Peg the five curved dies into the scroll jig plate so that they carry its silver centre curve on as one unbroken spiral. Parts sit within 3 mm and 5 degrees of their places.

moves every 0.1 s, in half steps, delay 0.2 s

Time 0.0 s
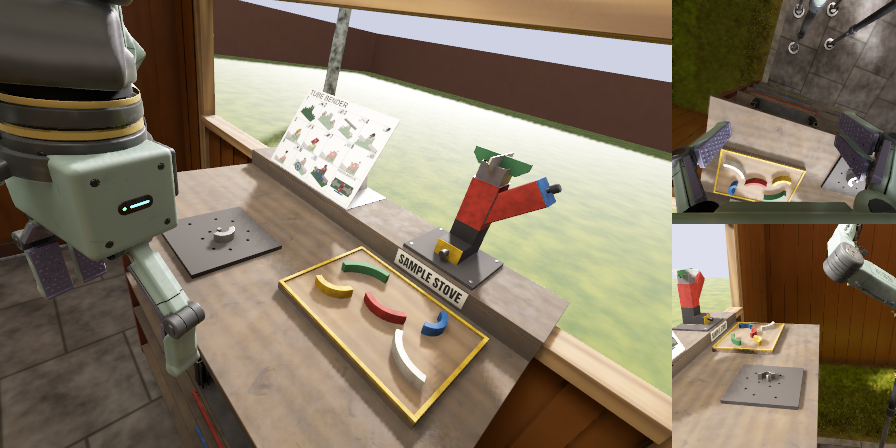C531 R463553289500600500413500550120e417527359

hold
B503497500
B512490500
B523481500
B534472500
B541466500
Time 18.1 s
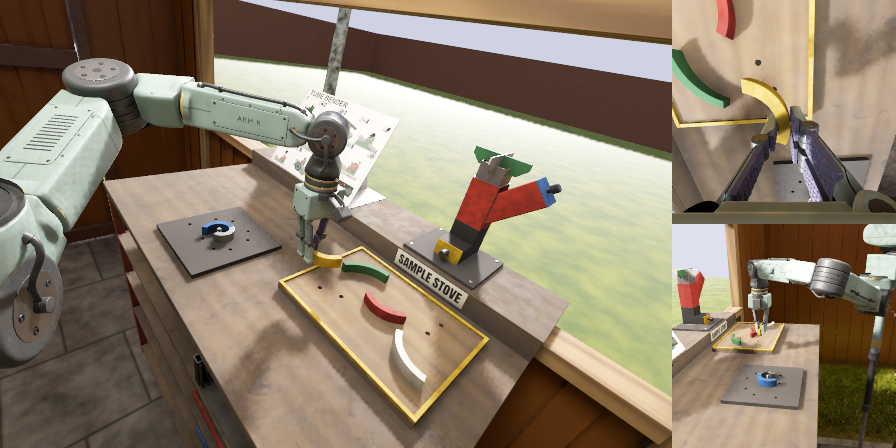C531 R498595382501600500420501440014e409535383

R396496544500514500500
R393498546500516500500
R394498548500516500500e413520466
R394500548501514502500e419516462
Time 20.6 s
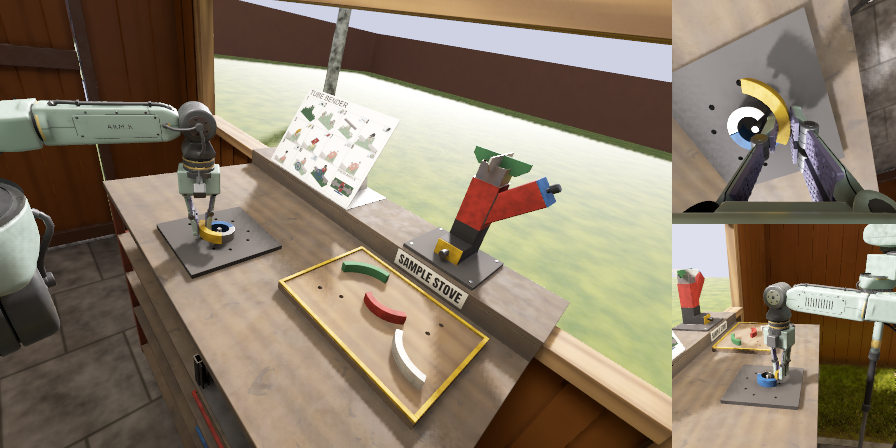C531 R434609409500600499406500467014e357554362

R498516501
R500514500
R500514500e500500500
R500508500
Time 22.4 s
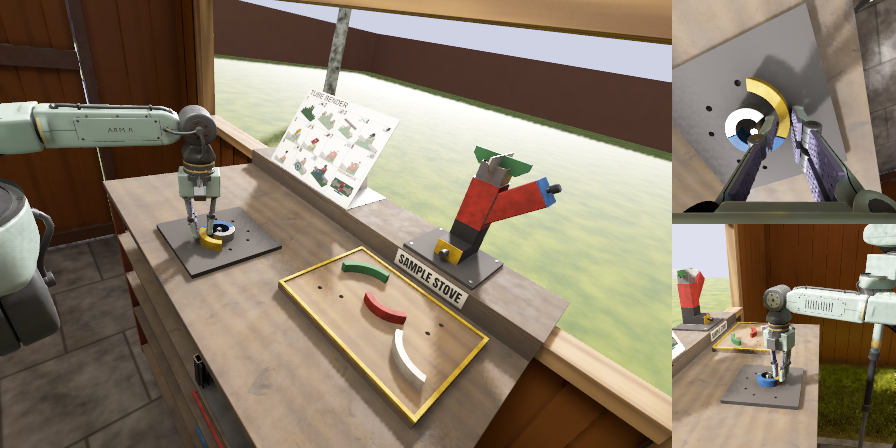C531 R434609409500600500405500467021e357555362

R571438469500550500500e544468530
R593458461500564500500e554484542
R605476455500572500500e567494550
R610492452500576500500e576498552
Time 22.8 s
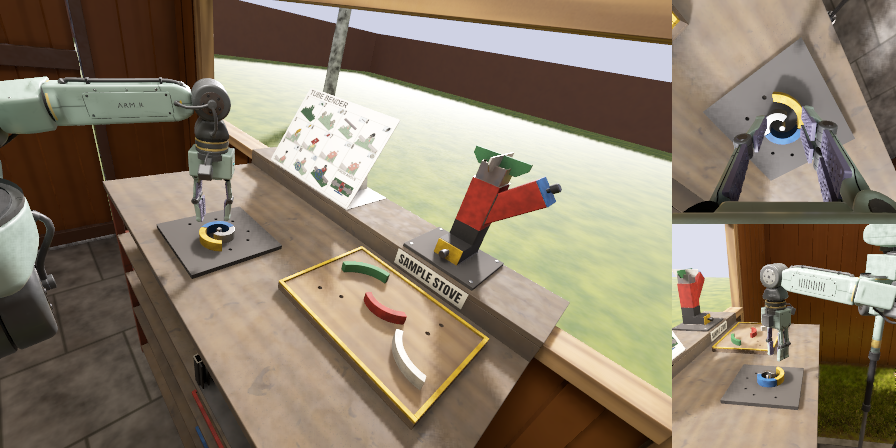C531 R445594405500600500400500494044e363547365

R614498449500580500500e583502552
R614500449500580500500e589508550
R616500450499580498500e599510547
R619500450499582498500e606510543
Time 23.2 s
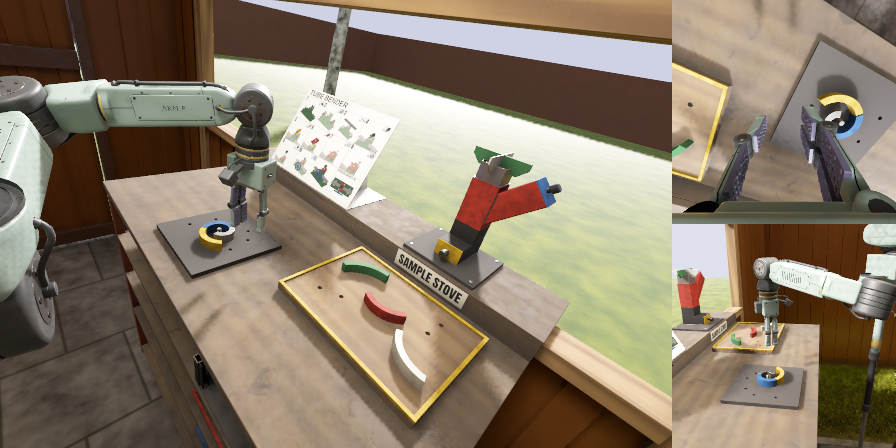C531 R467593395500600500411500546044e378546376

R616500450499582498500e610506535
R616500450502582499500e614506527
R615502451502580499500e616506519
R616502450500580500500e620506511
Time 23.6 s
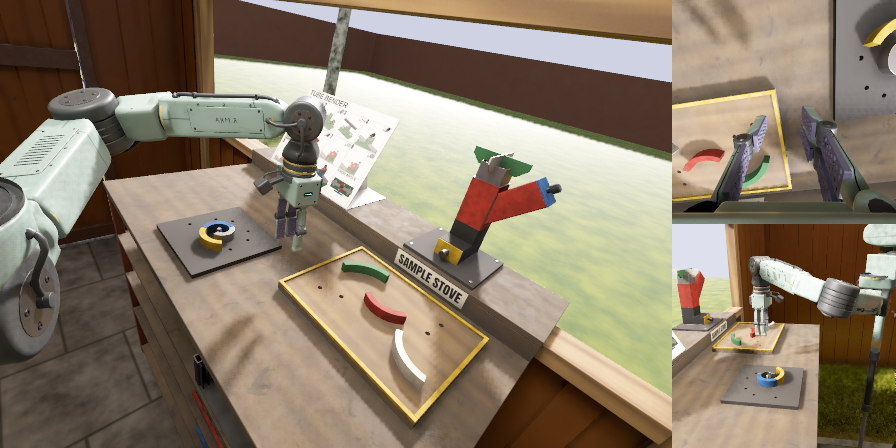C531 R492592384500600500452500588044e400548385

R616500450499580498500e617506503
R615502448500580497500e619508495
R610506452502578499500e613508486
R605514455502574499500e607510481
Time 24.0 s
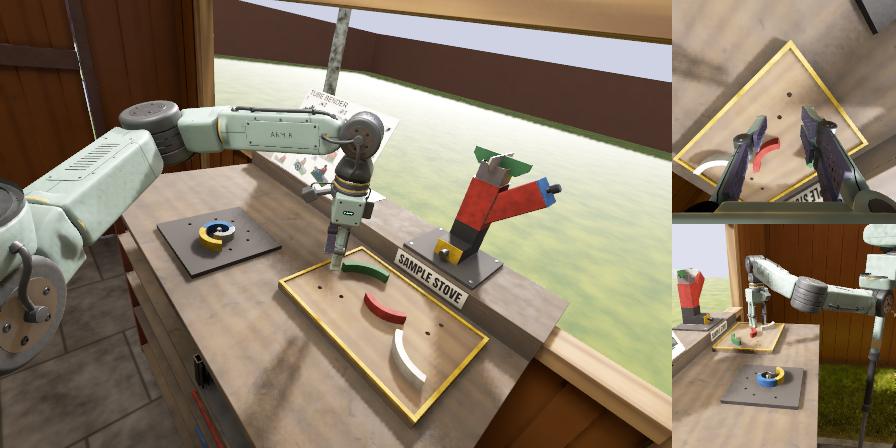C531 R515593374500600500507500600044e425549387

R589522464500562500500e588514479
R566532473500548497500e563522485
R545540481500532497500e542524490
R521538492500516497500e518520497
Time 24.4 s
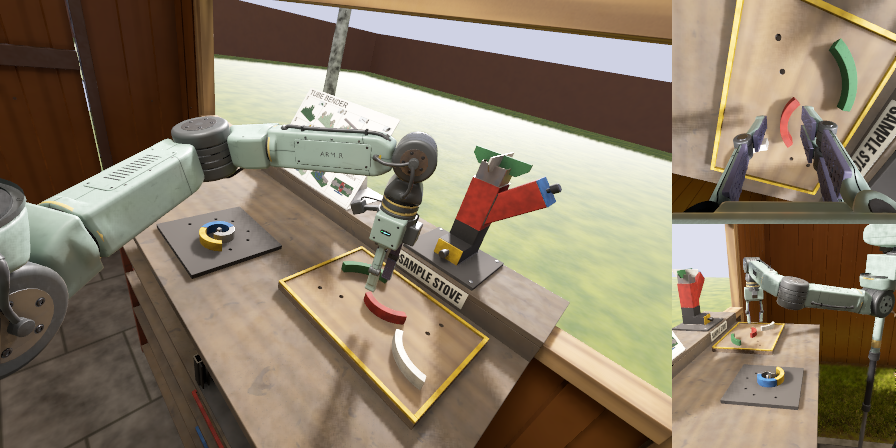C531 R536596365499600500553500585044e447551383

R509530499e507512500
R501520502
R498512501
hold
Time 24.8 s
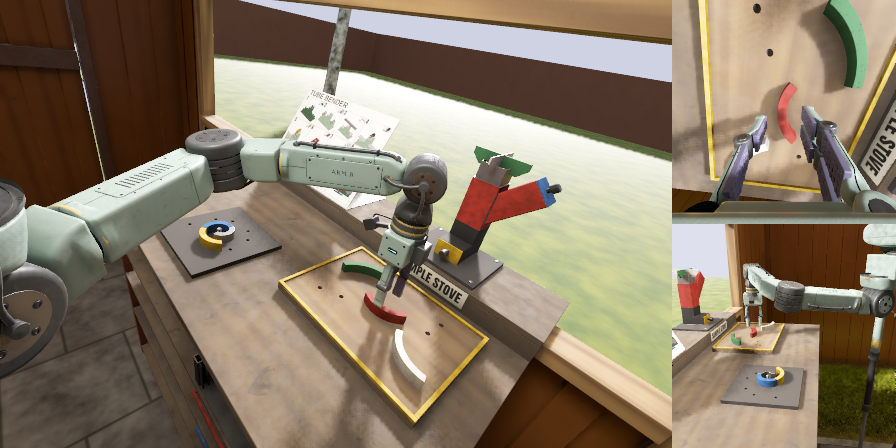C531 R540603363500600500562500578044e453555382

hold
hold
R500514500498500501487
R500528497
R500538497
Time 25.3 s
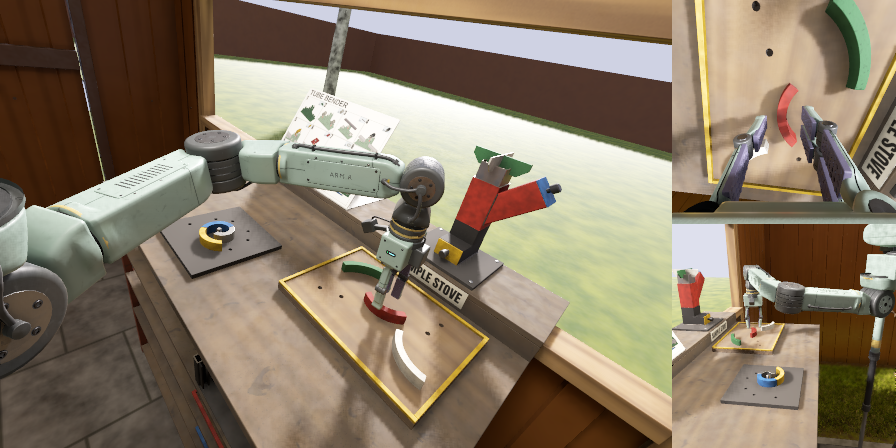C531 R540604363501600500562499578044e452555383

R499536498
R498528501
R500518500
R500508500
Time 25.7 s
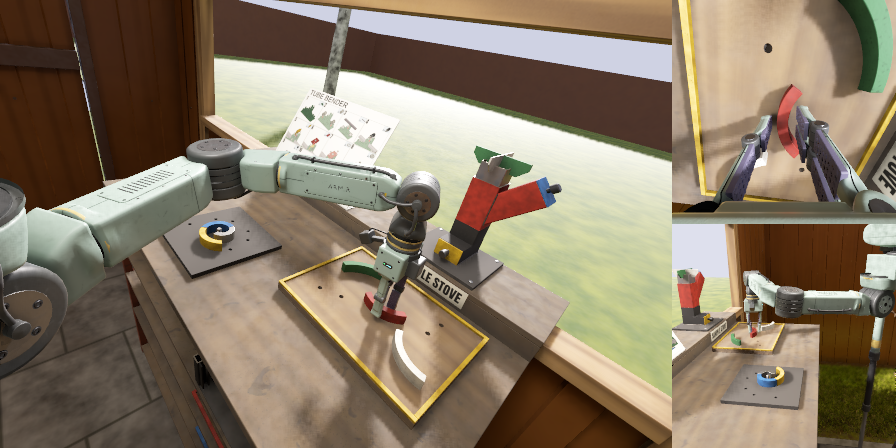C531 R540611363500600500562500578031e452559383

R500502500
hold
R500500500501500502469
hold
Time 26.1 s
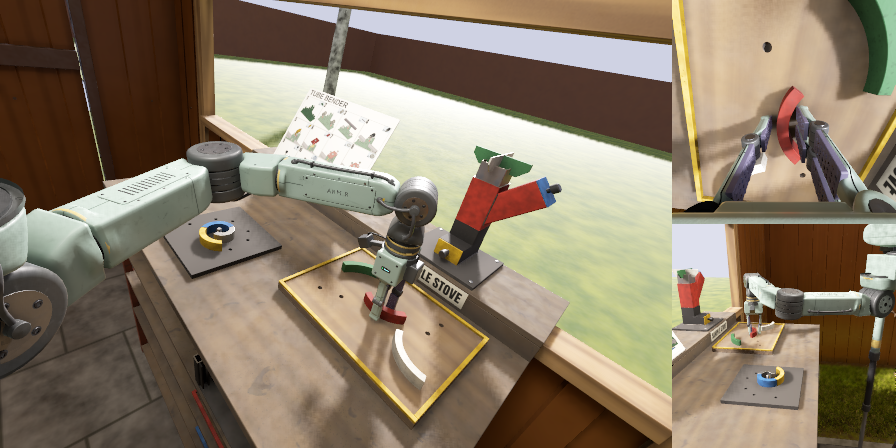C531 R540613363500600500562500578031e452561383

hold
hold
hold
hold
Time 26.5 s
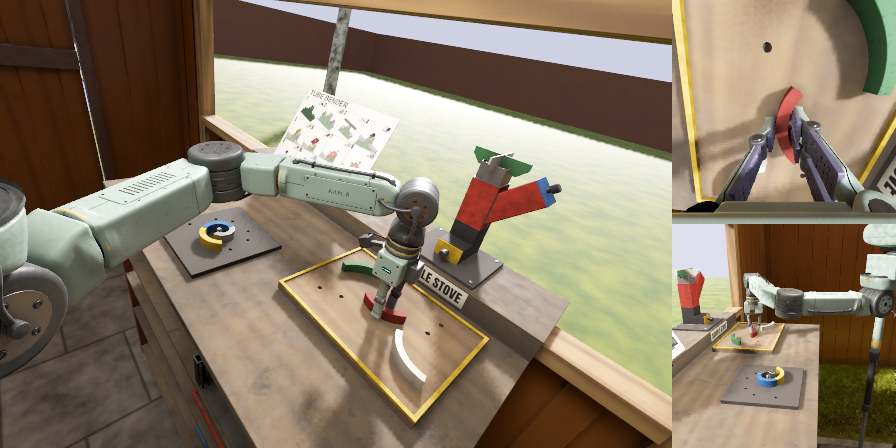C531 R540613363499600500562500578018e452560383

hold
hold
R500480500
R498458501500498500500e499476498
R490436507499494498500e488466501
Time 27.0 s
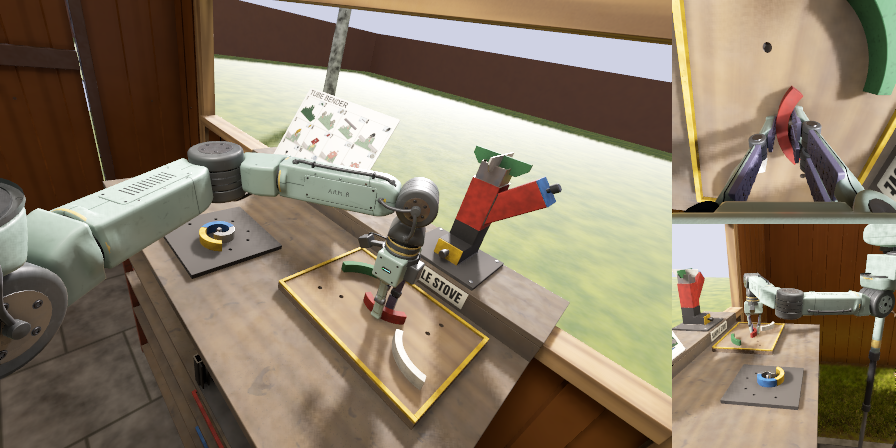C531 R540613363499600500562500578018e452560383

R475426513500486500500e473460504
R452430526500474500500e455462510
R432442538500462500500e433470516
R416464547500452500500e415482518
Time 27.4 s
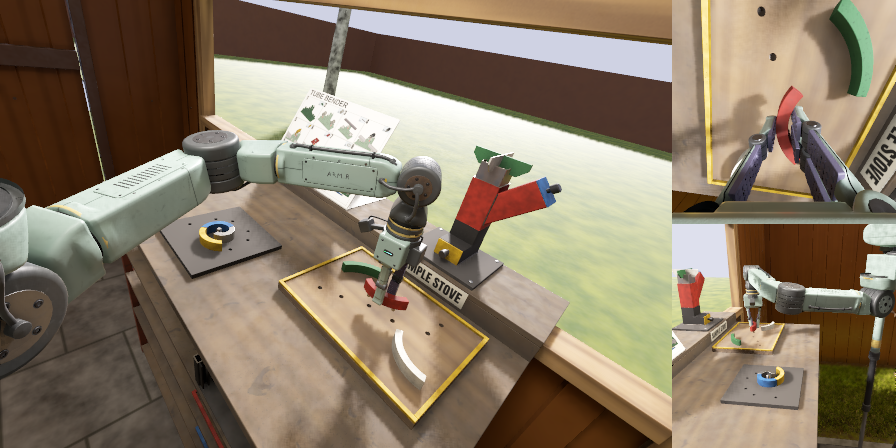C531 R538602364500600500558500581018e450555383

R406480551500446500500e402492518
R402492552498444501500e399496513
R399498554498442501500e400498507
R398498557498442501500e390480497
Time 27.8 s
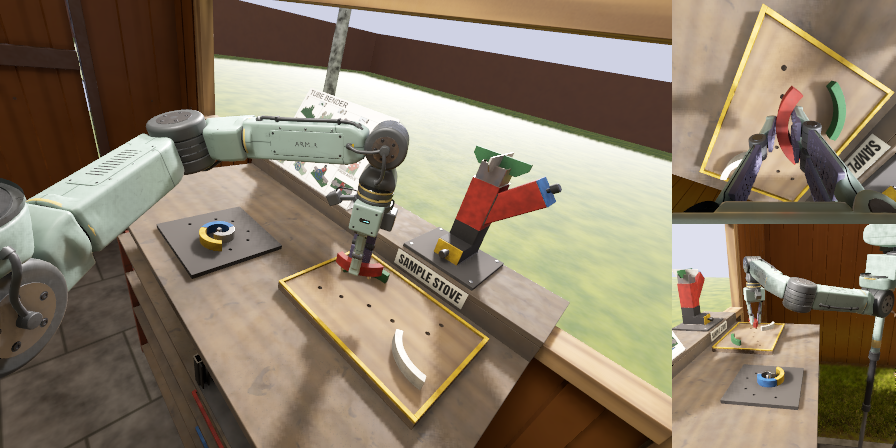C531 R521594373501600500530499596018e433550387

R398500557498442501500e390464487
R396498557501442502500e393468480
R397500555501442502500e402488479
R397500555500440500500e407496475
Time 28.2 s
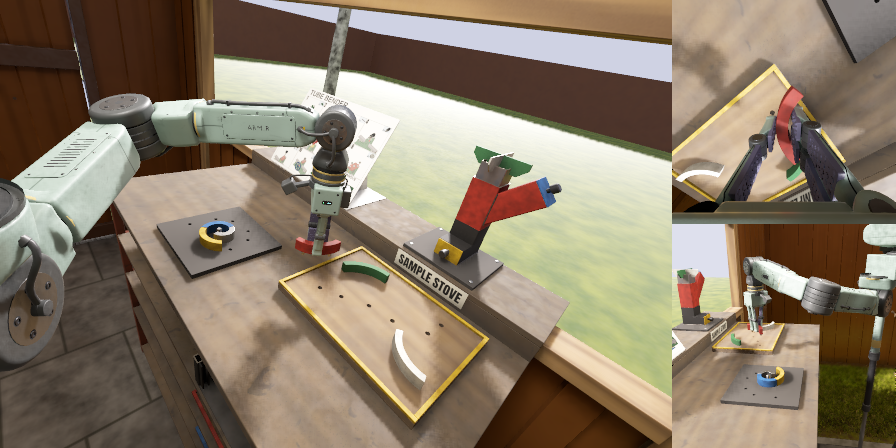C531 R500593385500600499488501599018e411547386

R397500558498440501500e409498471
R399502554498442501500e416496468
R403508554498446501500
R416516547501452502500
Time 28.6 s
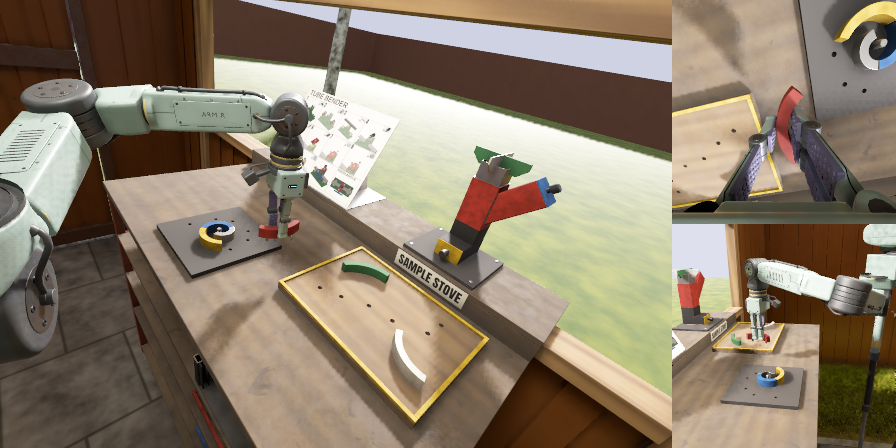C531 R479594396501600499449501586018e391545381

R427524542501458502500
R449532529501470502500e463512482
R468536517500482500500e478510489
R486534508
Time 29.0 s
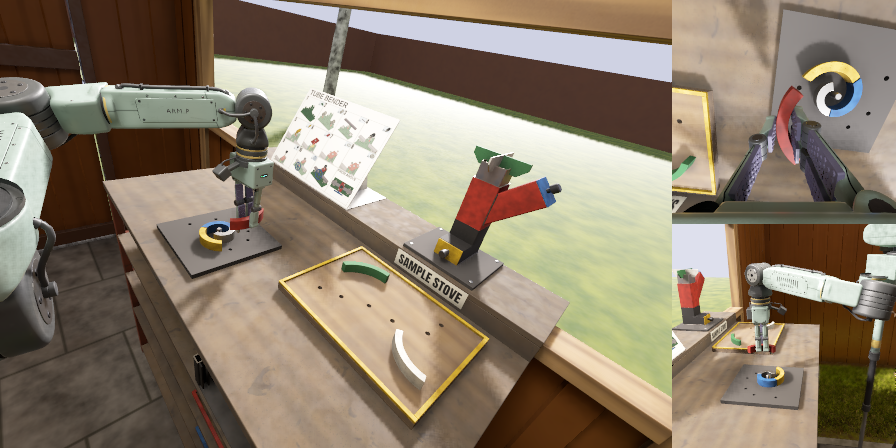C531 R461597406500600499422501562018e377547375

R496524501500498500500
R500514500
R500506500
hold
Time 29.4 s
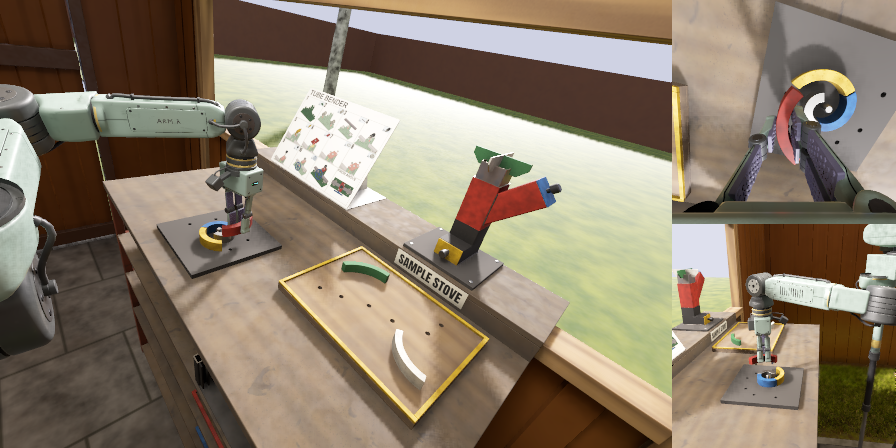C531 R457604408500600499417501556018e374550374

hold
hold
R501504502
R503510500501500502500
R503516500
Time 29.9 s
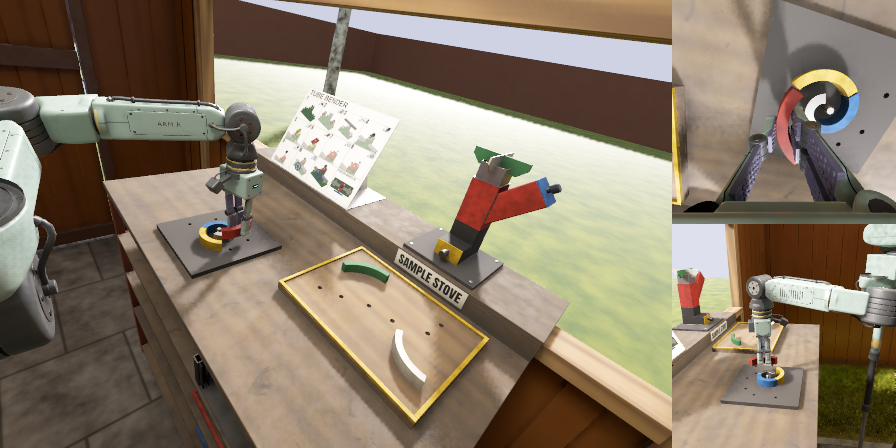C531 R457605408500600499417501556018e373550374

R500520500
R498520501
R499518498
R499516498
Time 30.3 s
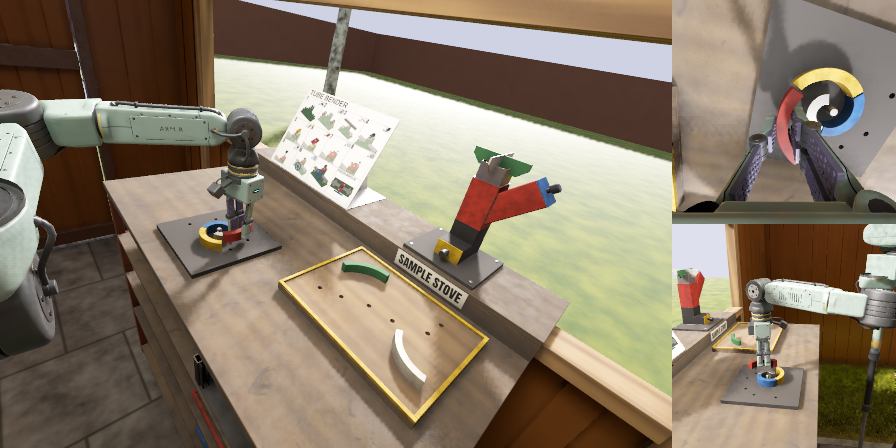C531 R457608409500600500417500556018e374552374

R500516500
R500514500
R500512500
R500508500
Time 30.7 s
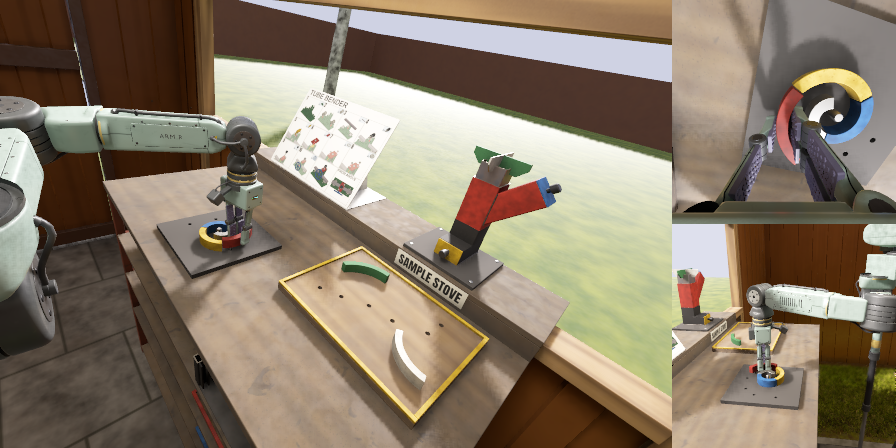C531 R457612409500600500417500556018e373554374

R500504500
hold
hold
R500504500500500500510
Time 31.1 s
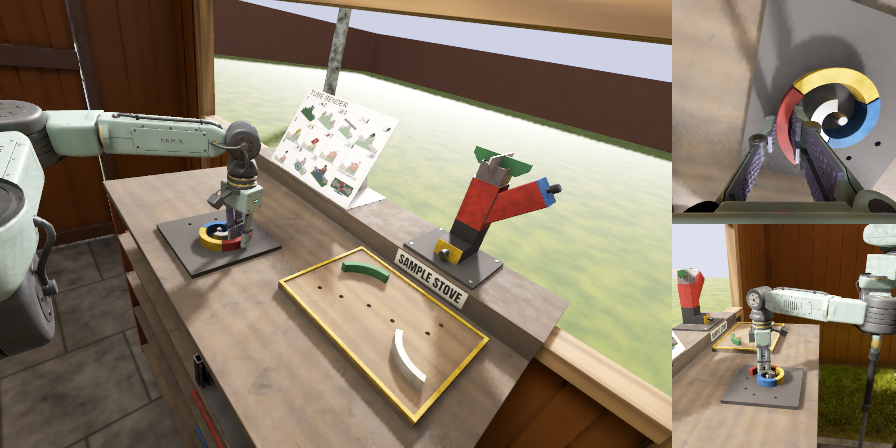C531 R457614409500600500417500556018e373555375

R500504500500500500506
hold
hold
hold
hold
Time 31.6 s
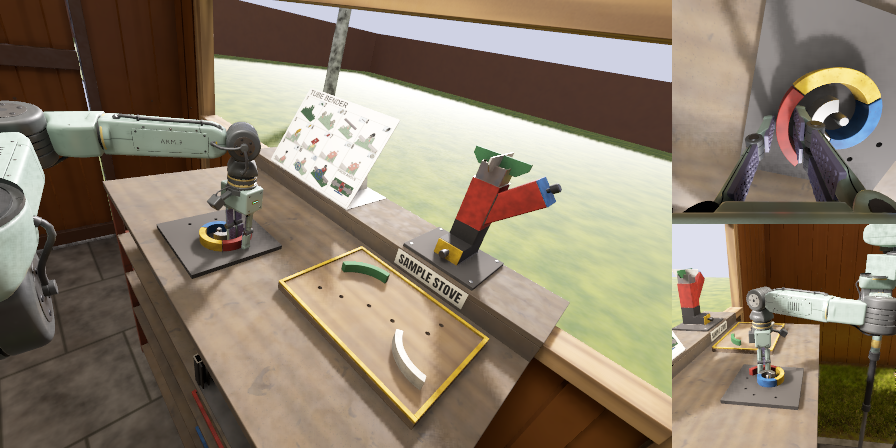C531 R457615409500600499417500556024e373556375

R500478500e500480497
R502454499500500500516
R507430493500498500500
R518422485500496500500
R539426468500490500500e529456506
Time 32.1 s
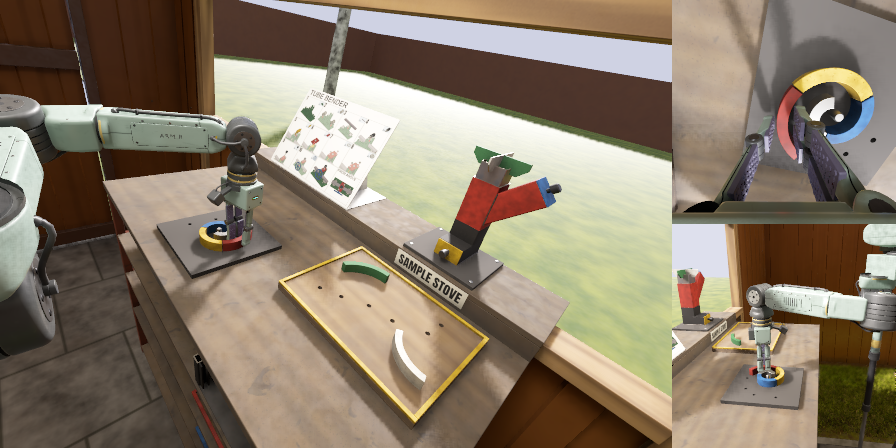C531 R457610409500600500417500555026e374552374

R557442452500484500500e540458511
R575460437500480500500e553460516
R589476428500478500500e564468521
R592490425500476500500e572472523
